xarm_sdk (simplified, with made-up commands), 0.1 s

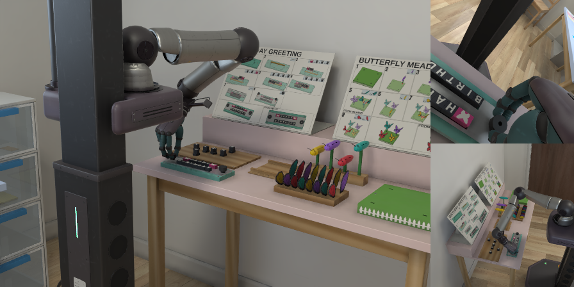R 385 159 37, 1 -1 -100, -100 -5 -1, 18, tips 16 29 124, 24 62 125, 7 63 125, -10 42 56, -22 42 51. Base. Camera -999 -1054 589, 77 58 -27, 60 -80 2
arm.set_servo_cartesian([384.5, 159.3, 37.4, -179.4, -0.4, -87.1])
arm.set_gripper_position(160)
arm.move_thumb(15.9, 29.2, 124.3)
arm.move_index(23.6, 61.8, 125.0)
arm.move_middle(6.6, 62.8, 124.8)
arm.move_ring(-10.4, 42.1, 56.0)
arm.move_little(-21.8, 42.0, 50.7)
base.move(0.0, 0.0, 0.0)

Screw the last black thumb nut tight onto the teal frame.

arm.set_servo_cartesian([385.1, 160.1, 37.1, -179.7, 0.5, -123.6])
arm.set_gripper_position(29)
arm.move_thumb(18.3, 41.4, 121.1)
arm.move_index(23.1, 58.9, 124.2)
arm.move_middle(6.4, 58.4, 123.4)
arm.move_ring(-10.6, 42.2, 55.9)
arm.move_little(-21.0, 41.1, 51.2)
base.move(-0.2, 0.1, 0.0)
